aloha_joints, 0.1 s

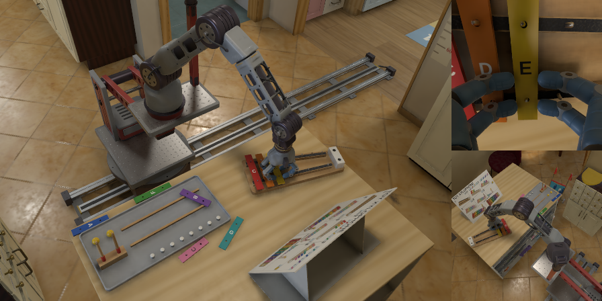R joints -16 38 97 0 45 -53, 870 160 35, 0 0 -100, 36 93 0, 24, tips 18 -20 130, 18 20 130, -18 20 130, -18 -19 130. Torso joints 333. Base. Camera 1509 -539 1204, -54 39 -75, 56 83 2
[-0.278, 0.659, 1.696, -0.007, 0.784, -0.921, 0.19, 0.018, -0.020, 0.130, 0.018, 0.020, 0.130, -0.018, 0.020, 0.130, -0.018, -0.019, 0.130, 0.333, 0.000, 0.000, 0.000]

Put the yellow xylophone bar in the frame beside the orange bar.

[-0.275, 0.654, 1.701, -0.006, 0.786, -0.925, 0.20, 0.018, -0.021, 0.130, 0.018, 0.020, 0.130, -0.018, 0.021, 0.130, -0.018, -0.020, 0.130, 0.333, 0.000, 0.000, 0.000]
